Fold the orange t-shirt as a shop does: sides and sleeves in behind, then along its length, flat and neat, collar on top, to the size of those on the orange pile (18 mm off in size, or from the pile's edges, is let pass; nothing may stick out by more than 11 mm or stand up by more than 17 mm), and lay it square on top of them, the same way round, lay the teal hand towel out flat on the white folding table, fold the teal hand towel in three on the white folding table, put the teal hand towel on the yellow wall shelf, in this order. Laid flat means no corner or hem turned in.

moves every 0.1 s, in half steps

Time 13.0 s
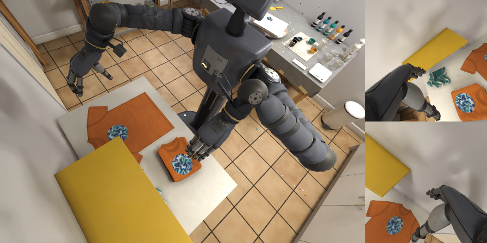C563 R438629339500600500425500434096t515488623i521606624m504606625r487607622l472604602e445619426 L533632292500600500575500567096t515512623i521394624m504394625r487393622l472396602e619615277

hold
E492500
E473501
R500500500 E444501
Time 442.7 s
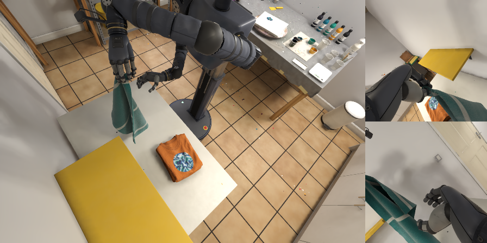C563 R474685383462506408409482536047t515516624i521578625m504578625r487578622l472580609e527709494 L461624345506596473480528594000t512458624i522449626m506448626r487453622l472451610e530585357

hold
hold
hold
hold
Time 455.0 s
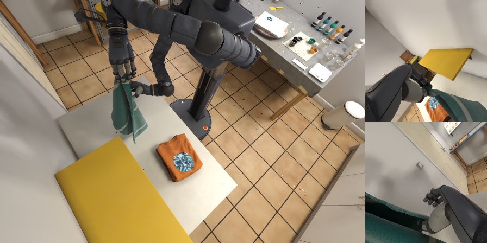C563 R451677362428509431431500573046t515517624i521577625m504578625r487578622l472579609e486695450 L461624345506596473480528594000t512458624i522449626m506448626r487453622l472451610e530585357

R509500502i500496500m500496500r500495500l500495500
R509500502t500504500i500496500m500496500r500495500l500495500
R510500503t500504500i500496500m500496500r500495500l500495500
R509500502t500504500i500496500m500496500r500495500l500495500
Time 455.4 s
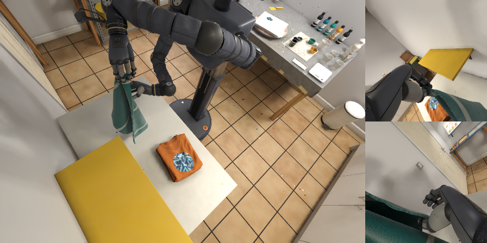C563 R453677362428509431431500573038t515520624i521572625m504573625r487572622l472572609e487696450 L461624345506596473480528594000t512458624i522449626m506448626r487453622l472451610e530585357

R508500499t500504500i500496500m500496500r500495500l500495500
R508498499t500504500i500496500m500496500r500495500l500495500
R506498499t500504500i500496500m500496500r500495500l500495500
R504500498t500504500i500496500m500496500r500495500l500495500
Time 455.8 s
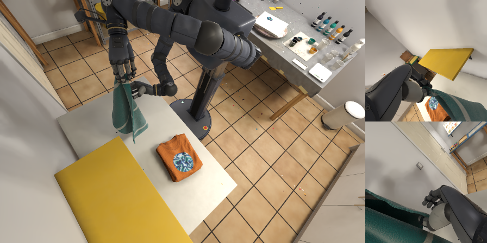C563 R455677362428509431431500573026t515526624i521567625m504568625r487565622l472565609e488696450 L461624345506596473480528594000t512458624i522449626m506448626r487453622l472451610e530585357

R503500497t500504500i500496500m500496500r500495500l500495500e493494496
R504500495t500504500i500496500m500496500r500495500l500495500e487490494
R504500495t500505500i500496500m500496500r500495500l500495500
Rt500505500i500496500m500496500r500495500l500495500
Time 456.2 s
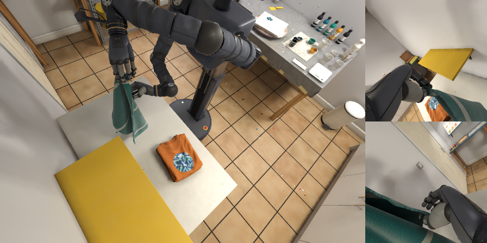C563 R455677361428509432431500573016t515531624i521561625m504562625r487559622l472559609e486695448 L461624345506596473480528594000t512458624i522449626m506448626r487453622l472451610e530585357

R503500497t500505500i500496500m500496500r500495500l501495500e495496496
R505500497t500505500i500495500m500496500r500495500l501495500e491492495
R505500497t500505500i500495500m500496500r500495500l500495500
R503500497t500505500i500495500m500496500r500494500l500495500
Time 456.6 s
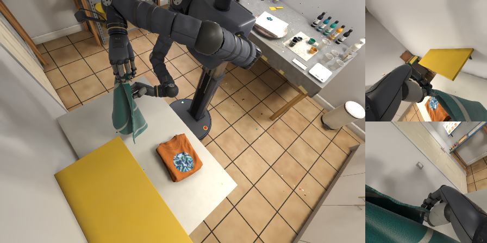C563 R456677361428508432431500573005t515537624i521556625m504557625r487552622l472552609e485693447 L461624345506596473480528594000t512458624i522449626m506448626r487453622l472451610e530584357

Rt500505500i500495500m500496500r500494500
Rt500506499i500494499m500495500
Rt500508499i500493498m500495500
Rt500504499m500495500
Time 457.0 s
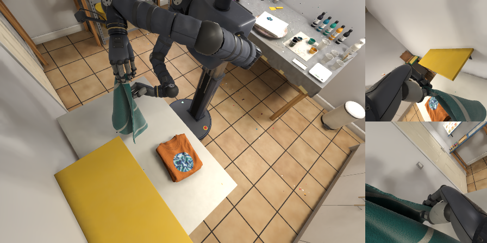C563 R456677360428509431431500573001t515538626i522554626m504553626r487547622l472549609e486693447 L461624345506596473480528594000t512458624i522449626m506448626r487453622l472451610e530584357

Ri499497499m500494500
Rt501512496i498494498m500497498
Rt503528489i498487495m501494496
Rt505540480i498479491m501491494
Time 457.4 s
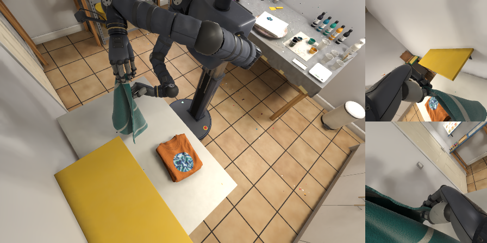C563 R456677360428509431431500573000t514538625i521553626m504551626r487546622l472549609e486693447 L461624345506596473480528594000t512458624i522449626m506448626r487453622l472451610e530584357

Rt506543477i498477489m501489494
hold
Rt507541477i498477489
R499498502502498501500 L500500500500502500500
